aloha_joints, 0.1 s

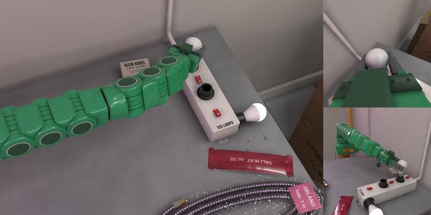R joints 7 30 -4 1 60 15 -71, 1091 169 913, 67 62 -41, 68 -73 0, 58. Camera 561 -726 2169, 23 48 -84, 92 -39 3
[0.114, 0.531, -0.063, 0.014, 1.050, 0.262, -1.241, 0.62]

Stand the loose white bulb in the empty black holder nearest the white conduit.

[0.118, 0.533, -0.066, 0.014, 1.052, 0.261, -1.245, 0.57]
